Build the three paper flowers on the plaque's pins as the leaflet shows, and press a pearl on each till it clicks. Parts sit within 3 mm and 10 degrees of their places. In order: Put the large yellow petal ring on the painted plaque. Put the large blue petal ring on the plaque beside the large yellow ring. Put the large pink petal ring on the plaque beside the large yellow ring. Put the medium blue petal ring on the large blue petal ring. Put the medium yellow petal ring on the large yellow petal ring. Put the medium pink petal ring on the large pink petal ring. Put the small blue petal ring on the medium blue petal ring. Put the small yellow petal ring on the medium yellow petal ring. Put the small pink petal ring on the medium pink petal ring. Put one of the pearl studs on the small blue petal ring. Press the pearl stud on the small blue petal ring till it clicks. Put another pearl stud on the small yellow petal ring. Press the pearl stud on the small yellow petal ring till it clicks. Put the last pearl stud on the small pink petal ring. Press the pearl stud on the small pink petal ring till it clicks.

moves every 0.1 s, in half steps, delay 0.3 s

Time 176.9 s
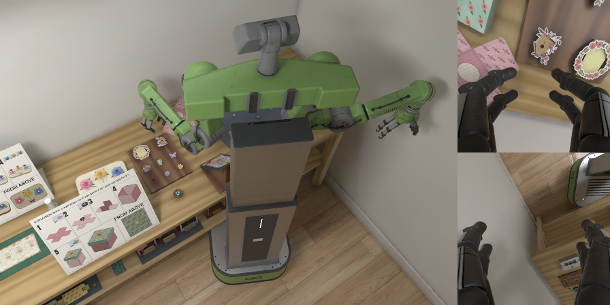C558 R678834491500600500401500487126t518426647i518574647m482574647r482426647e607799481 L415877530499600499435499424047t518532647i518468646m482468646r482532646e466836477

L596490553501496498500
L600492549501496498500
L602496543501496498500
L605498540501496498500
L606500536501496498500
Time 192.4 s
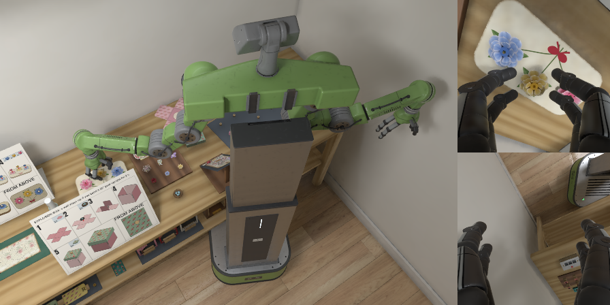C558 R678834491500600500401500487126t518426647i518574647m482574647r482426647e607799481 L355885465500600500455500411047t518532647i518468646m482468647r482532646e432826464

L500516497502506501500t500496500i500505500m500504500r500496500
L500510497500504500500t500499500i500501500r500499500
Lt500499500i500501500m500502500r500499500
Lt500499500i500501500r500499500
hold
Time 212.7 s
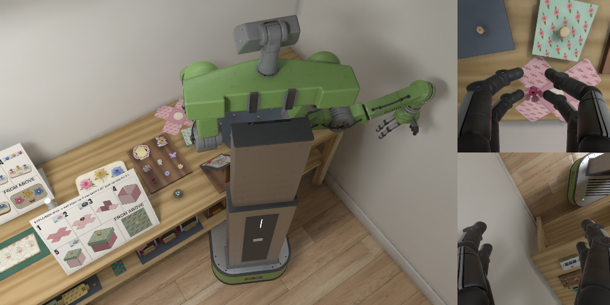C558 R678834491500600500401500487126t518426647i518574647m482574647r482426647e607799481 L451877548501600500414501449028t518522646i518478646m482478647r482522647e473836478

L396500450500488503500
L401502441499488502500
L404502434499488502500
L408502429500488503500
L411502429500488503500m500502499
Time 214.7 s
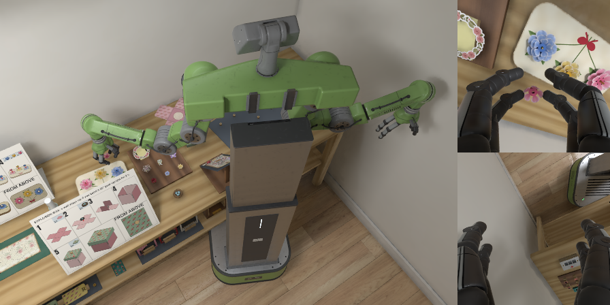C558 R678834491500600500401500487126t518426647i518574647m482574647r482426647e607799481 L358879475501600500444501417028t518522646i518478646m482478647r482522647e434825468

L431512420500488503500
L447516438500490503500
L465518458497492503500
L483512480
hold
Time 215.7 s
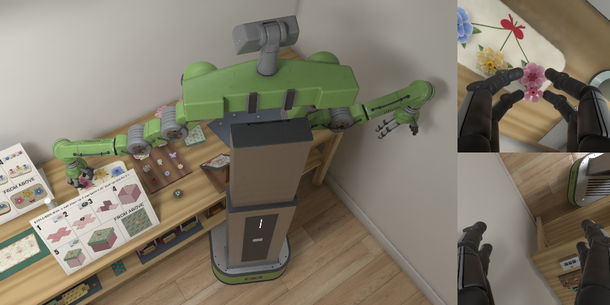C558 R678834491500600500401500487126t518426647i518574647m482574647r482426647e607799481 L338883452500600499455500411028t518522646i518478646m482478647r482522647e414811459

L509506495
L512510495
L511510496
L507510498
hold
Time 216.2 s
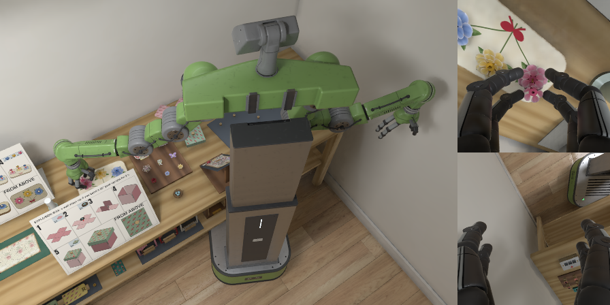C558 R677834491500600500401500487126t518426647i518574647m482574647r482426647e607799481 L339885451500600500455500411028t518522646i518478646m482478647r482522647e416813458

L501502498
L501502498
hold
hold
L502500501
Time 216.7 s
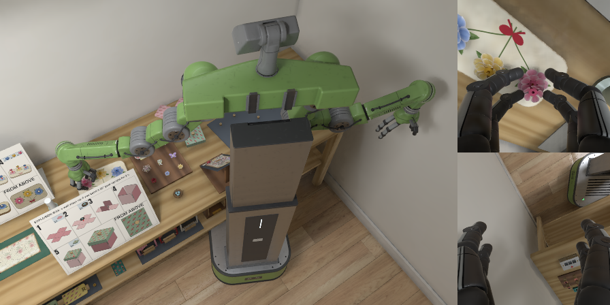C558 R678834491500600500401500487126t518426647i518574647m482574647r482426647e607799481 L340887451500600500455500411028t518522646i518478646m482478647r482522647e416813458

Lm500502500
hold
L501500498
Lr500499500
hold
hold
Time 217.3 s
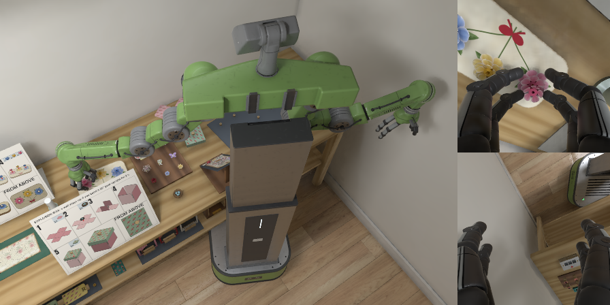C558 R678834491500600500401500487126t518426647i518574647m482574647r482426647e607799481 L340887451500600500455500411028t518522646i518478646m482478647r482522647e416813458

hold
Lr500498500
L504498501m500502499
hold
hold
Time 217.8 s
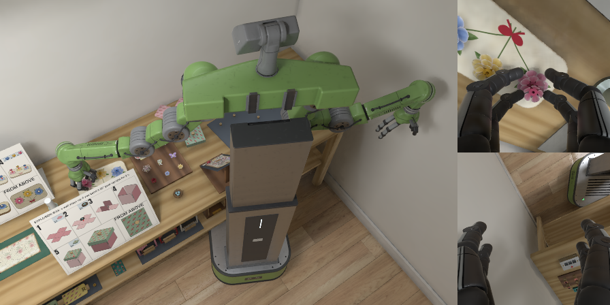C558 R678834491500600500401500487126t518426647i518574647m482574647r482426647e607799481 L340887451500600500455500411028t518522646i518478646m482478647r482522647e416813458

Lr500498499
hold
hold
L502500501
L502502501
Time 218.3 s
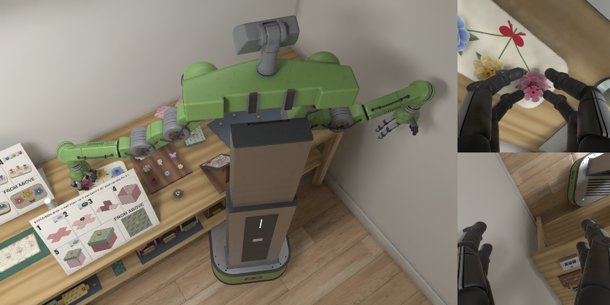C558 R678834491500600500401500487126t518426647i518574647m482574647r482426647e607799481 L340887451500600500455500411028t518522646i518478646m482478646r482522647e417814458

Lm500501499
L501502498
L501502498
L501502498m500501500
hold
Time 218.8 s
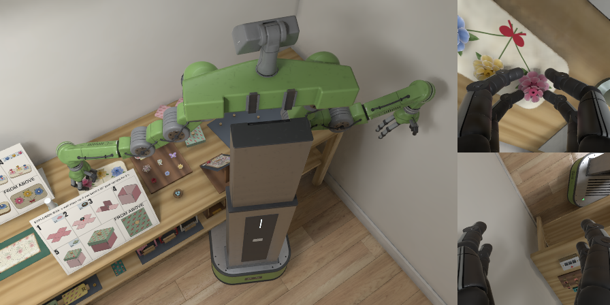C558 R678834491500600500401500487126t518426647i518574647m482574647r482426647e607799481 L341888451500600500455500411028t518522646i518478646m482478646r482522647e416814458

L502500501
Lm500502500
hold
hold
L501502498m500502500
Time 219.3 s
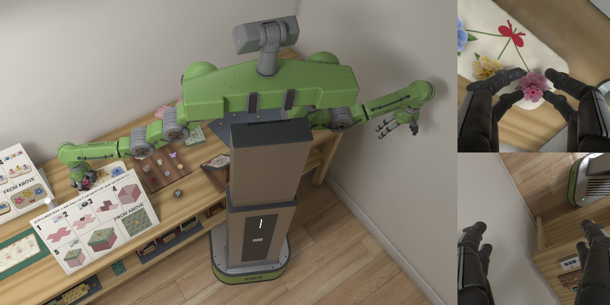C558 R678834491500600500401500487126t518426647i518574647m482574647r482426647e607799481 L341888451500600500455500411028t518522646i518478646m482478646r482522646e416814458

L501504498
L501504498
L500502500
hold
hold
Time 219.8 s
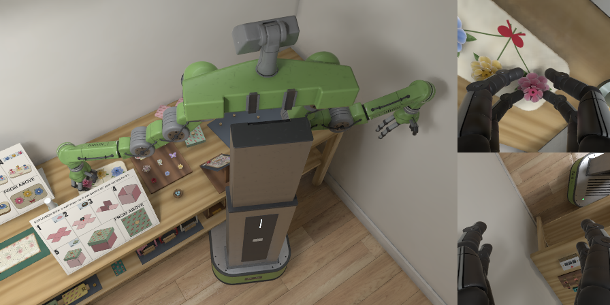C558 R678834491500600500401500487126t518426647i518574647m482574647r482426647e607799481 L341889451500600500455500411028t518522646i518478646m482478647r482522647e416814458

hold
Lt500504501i500495501m500497500r500503500
L503500500t500504501m500496500r500504500
Lt500504500i500496500r500505500
Lr500503500
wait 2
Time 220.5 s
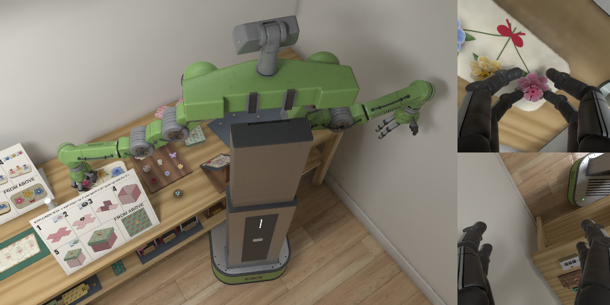C558 R678834491500600500401500487126t518426647i518574647m482574647r482426647e607799481 L341890451500600500455500411035t518525647i518474647m482475647r482524647e416814458

L502486501
L505466504
L519454524500502500500
L542458553498506499500
L561470577498506499500
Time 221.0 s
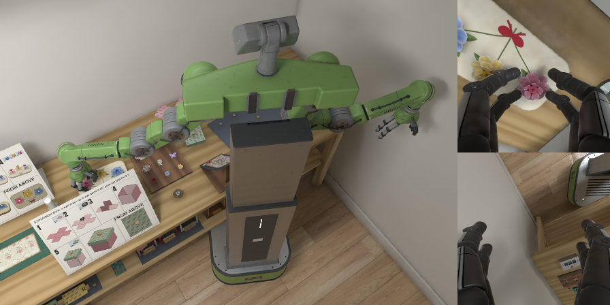C558 R677834491501600500401501487126t518426647i518574647m482574647r482426647e607799481 L341886451500600500455500411037t518527647i518474646m482474647r482526647e417814458

L569482586501506498500
L572490588501506498500
L571494587501506498500
L571496587500508497500
L571496587500508497500
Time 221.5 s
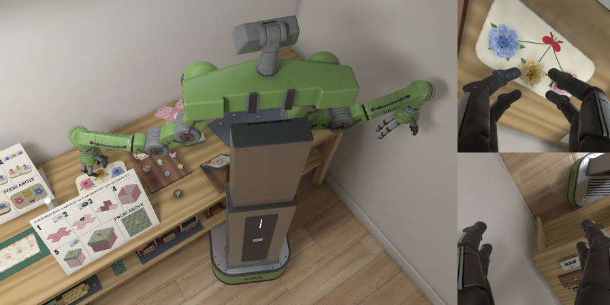C558 R678834491501600500401501487126t518426647i518574647m482574647r482426647e607799481 L355879470499600500450499413037t518527647i518474646m482474647r482526647e432825466

L572496588501506498500
L574498587501506498500
L574498587501506498500
L573496584501506498500
L576496581501508498500
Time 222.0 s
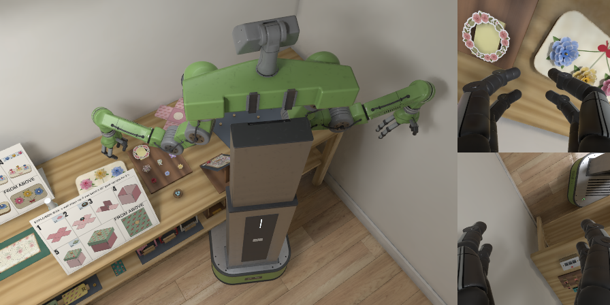C558 R678834491501600500401501487126t518426647i518574647m482574647r482426647e607799481 L374878492499600499445499416037t518527647i518474646m482474647r482526647e447831472

L579496581500508497500
L579494581501506496500
L580494579503506497500
L581494575501506498500
L583494572501506498500
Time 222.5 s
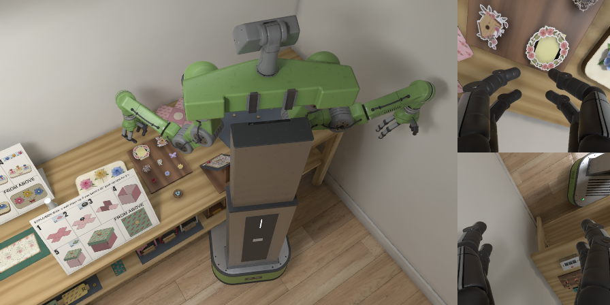C558 R678834491500600500401500487126t518426647i518574647m482574647r482426647e607799481 L394877514500600499440499420037t518527647i518474646m482474647r482526647e458833476

L586492569501506498500
L589492566501508498500
L590490564501508498500
L594490559501506498500
L595492555501506498500
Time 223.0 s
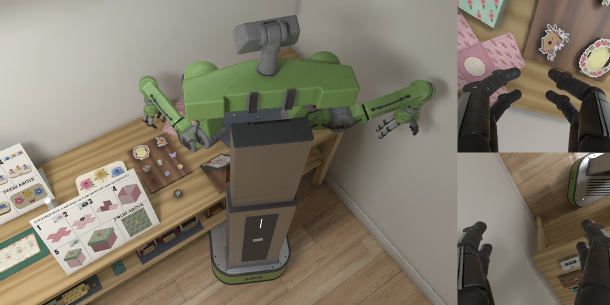C558 R678834491500600500401500487126t518426647i518574647m482574647r482426647e607799481 L416875533499600499436499423037t518527647i518474646m482474647r482526647e465834478

L597492552501506498500
L600492549503506497500
L601492544503506497500
L602494540501508498500
L603496536501508498500
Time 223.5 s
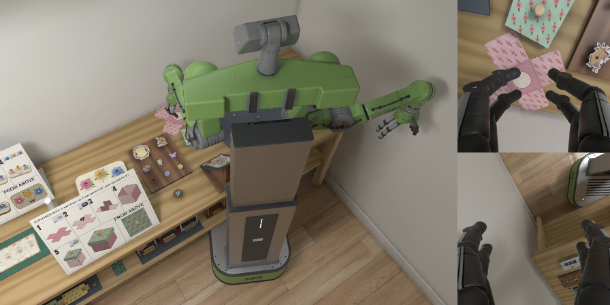C558 R678834491500600500401500487126t518426647i518574647m482574647r482426647e607799481 L442872548499600500432499427037t518527647i518474646m482474647r482526647e471834481

L604498531500506497500e518494515
L605498530500506497500e519494518
L608500527501506498500e522496521
L607502524501506498500e523500522
L609502522501506498500e525498523
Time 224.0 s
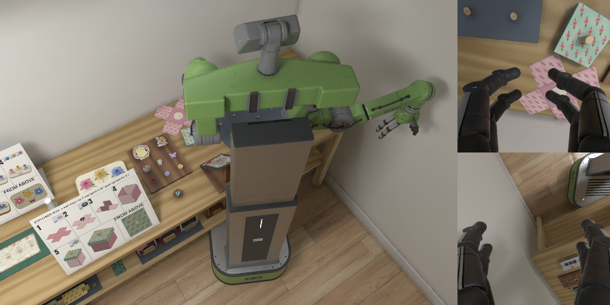C558 R678834491500600500401500487126t518426647i518574647m482574647r482426647e607799481 L470871557499600499427499431037t518527647i518474646m482474647r482526647e476833485

L608506520500506497500
L608508517501508496500
L607510516503508497500
L608512514501506498500
L609514512501506498500
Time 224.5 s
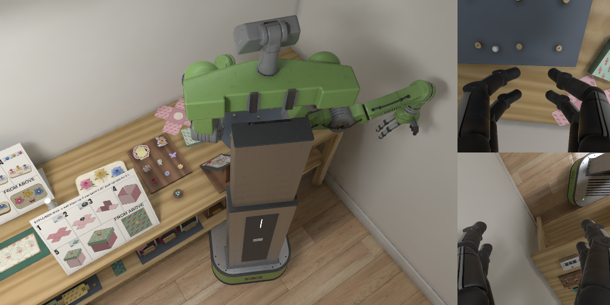C558 R678834491500600500401500487126t518426647i518574647m482574647r482426647e607799481 L499873563499600499424499435037t518527647i518474646m482474647r482526647e484833491

L609516512501506498500
L608520511501506498500
L606524510501506496500
L606526510501508496500
L602530509501508498500
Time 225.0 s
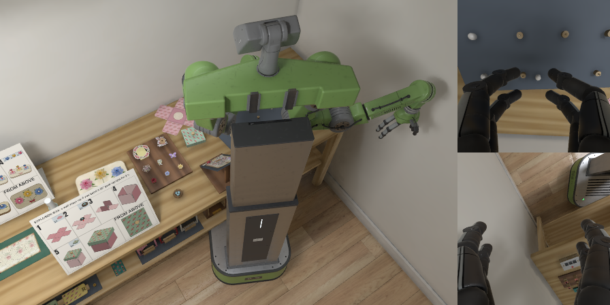C558 R678834491500600500401500487126t518426647i518574647m482574647r482426647e606799481 L527878566498600499420498440037t518527647i518474646m482474647r482527647e495830499

L600536508501506498500
L583540506503504497500
L556538505503504497500
L530528501
L511512499
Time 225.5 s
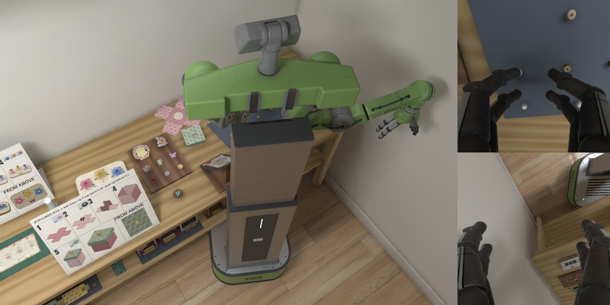C558 R678834491500600500401500487126t518426647i518574647m482574647r482426647e606799481 L554887569498600499417498444037t518527647i518474646m482474647r482527647e509823507

hold
hold
hold
hold
hold
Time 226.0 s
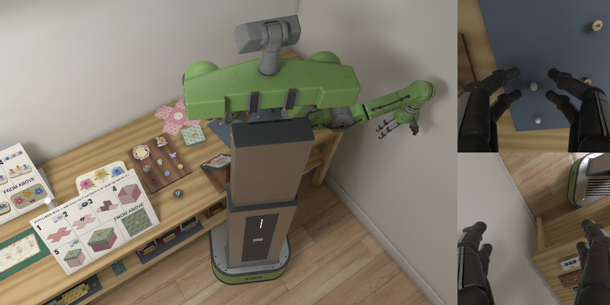C558 R678834491500600500401500487126t518426647i518574647m482574647r482426647e606799481 L558891569500600500416499445037t518527647i518474646m482474647r482527647e511821508

L497500500
hold
hold
L497498497
hold
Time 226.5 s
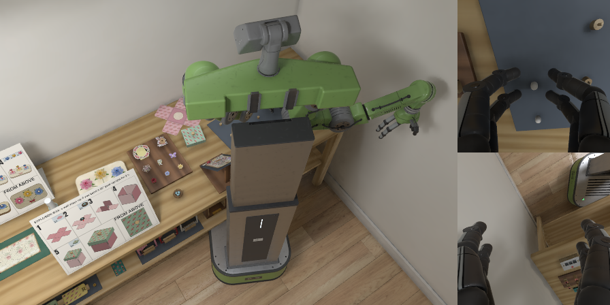C558 R678834491500600500401500487126t518426647i518574647m482574647r482426647e606799481 L558891569500600500416500445037t518527647i518474646m482474647r482527647e511821508

Lt500497500i500502500m500503500r500497500
L498510499t500495500i500505500m500506500r500495500
L498522499t500495500
L497526497t500495500i500504500m500506500r500495500
L497520497t500495500i500504500m500504500r500495500
Lt500496500i500504500m500503500r500495500
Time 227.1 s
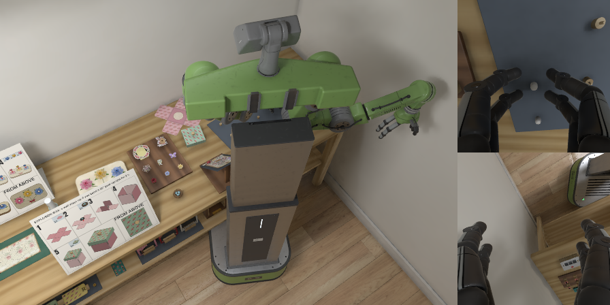C558 R678834491500600500401500487126t518426647i518574647m482574647r482426647e606799481 L557893569500600500416499445030t518523647i518477646m482478647r482523647e511821508

Lt500499500i500502500m500503499r500498500
Lt500499500i500502500r500498500
Lt500499500
L500500497m500499500
Li500501500
Lt500495500i500504500m500504500r500495500
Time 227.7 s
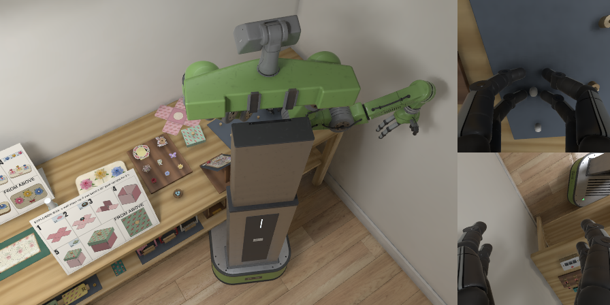C558 R678834491500600500401500487126t518426647i518574647m482574647r482426647e606799481 L557896569500600500416500445020t518518647i518482646m482484646r482517647e511821509

Li500504500m500504500
L498498496i500504500
Li500502500m500501500
Lm500501500
Lt500499500i500501500r500498500
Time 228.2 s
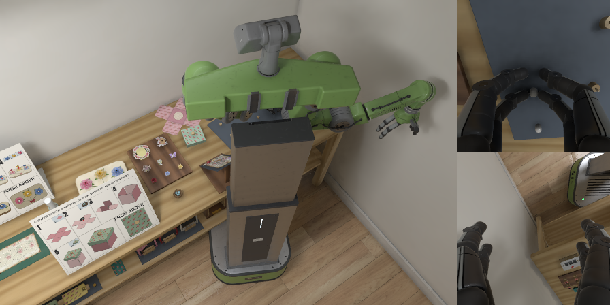C558 R678834491500600500401500487126t518426647i518574647m482574647r482426647e606799481 L557896569500600500416500445011t518513647i518486646m482486646r482513647e512821508

L498498499t500499500m500502500r500499500
Lt499500500i500501500
Lt500501500
Lm500502500
hold
Lm500502500
L497496497r500499499
L497492497m500502500
L498488499
L500484497m500503499
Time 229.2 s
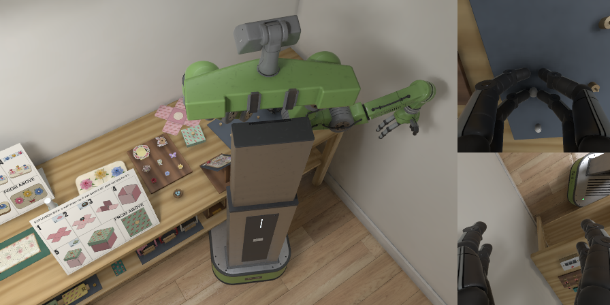C558 R678834491500600500401500487126t518426647i518574647m482574647r482426647e606799481 L557896569500600500416500445009t518513647i518487646m482487647r482513647e511821508

L500482497
L500480497r500498499
L498482499
hold
Lr500497500
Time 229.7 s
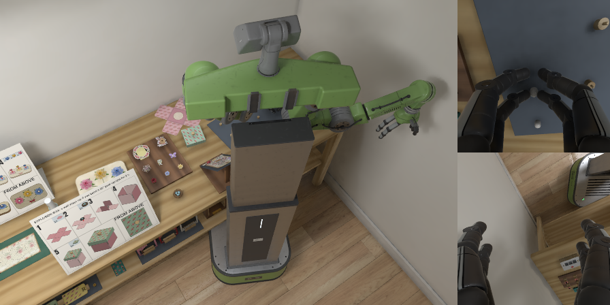C558 R678834491500600500401500487126t518426647i518574647m482574647r482426647e606799481 L557893569500600500416500445009t518513647i518487646m482488647r482513647e511821508

Lm500502499
hold
hold
Lr500497499
L491488495
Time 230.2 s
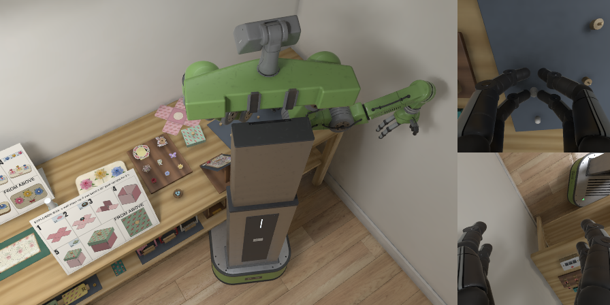C558 R678834491500600500401500487126t518426647i518574647m482574647r482426647e606799481 L557891569500600500416500445009t518513647i518487646m482488647r482513647e511821508

L478470492
L452458489
L422456485
L398462483m500502498r500497498
L388470482r500496498
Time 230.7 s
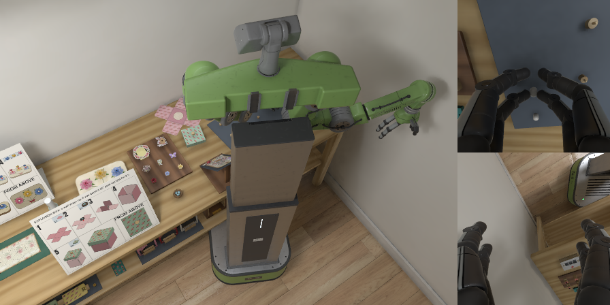C558 R678834491500600500401500487126t518426647i518574647m482574647r482426647e606799481 L555887569500600500416500445009t518513647i518487646m482488647r482513647e508824505

L385478482
L383482484r500497499
L383486484
L383490484m500503500
L382492486
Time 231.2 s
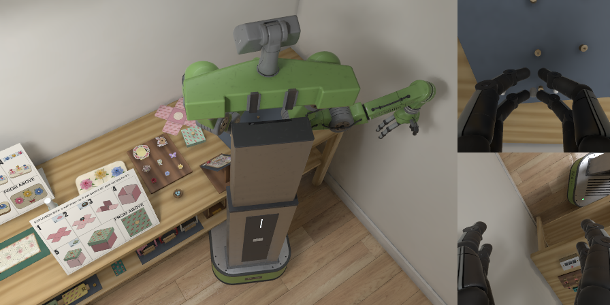C558 R678834491500600500401500487126t518426647i518574647m482574647r482426647e606799481 L528879565501600501416501445009t518513647i518487646m482487646r482512646e493832496

L381494484
L382496483
L382498480m500504499
L382500480
L381500477
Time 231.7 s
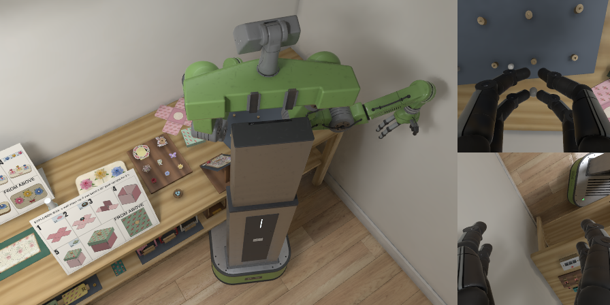C558 R678834491500600500401500487126t518426647i518574647m482574647r482426647e607799481 L498876561501600500416501445009t518513647i518487646m482487647r482512646e482835487

L384502474
L384502471
L385504467
L386504462
L388506457
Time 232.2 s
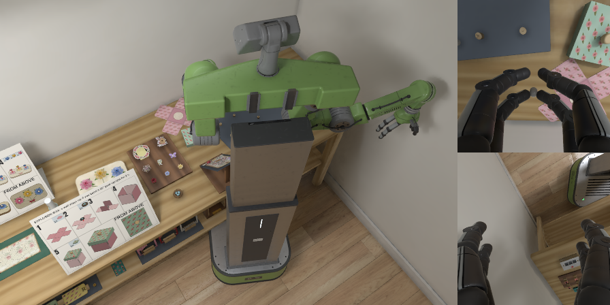C558 R678834491500600500401500487126t518426647i518574647m482574647r482426647e607799481 L468876556501600500416501445009t518513647i518487646m482488647r482512646e475835482

L389504452r500497500
L391504446
L395504442
L399504437r500497499
L401504431
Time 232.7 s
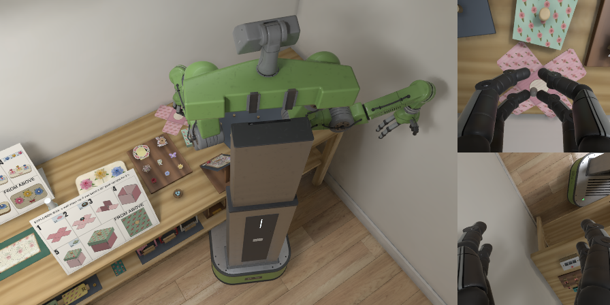C558 R678834491500600500401500487126t518426647i518574647m482574647r482426647e607799481 L439877546501600500416501445009t518513647i518487646m482488647r482512647e470835478

L406504425
L410504420r500497498
L414504416
L416502413
L422502409
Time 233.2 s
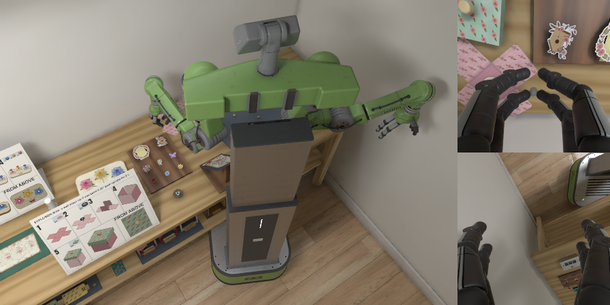C558 R678834491500600500401500487126t518426647i518574647m482574647r482426647e607799481 L413878528501600500416501445009t518513647i518487646m482488647r482512647e465834475

L427502406
L431502401
L434502401
L436502398
L441504396
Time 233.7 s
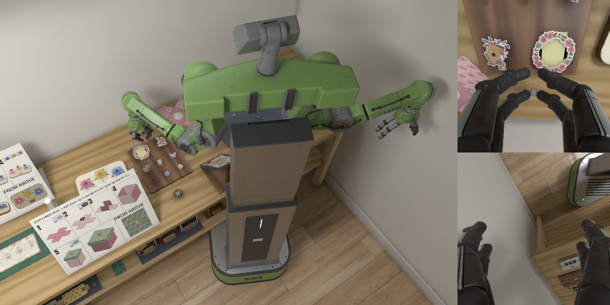C558 R678834491500600500401500487126t518426647i518574647m482574647r482426647e607799481 L393879506501600501416501445009t518513647i518487646m482488647r482512646e460833472

L443506396
L449508395
L459512409
L469516430
L482516459
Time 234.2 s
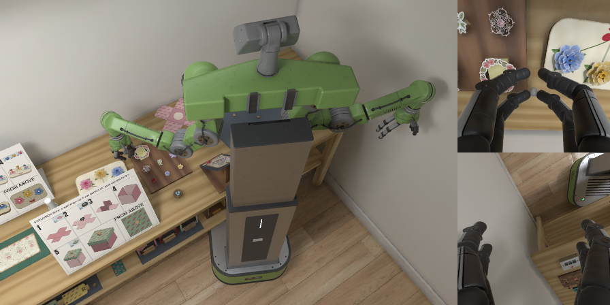C558 R678834491500600500401500487126t518426647i518574647m482574647r482426647e607799481 L377880479500600501416501445009t518513647i518487646m482488647r482512646e451831467

L494508482r500496499
hold
L500500500
L500500500
hold
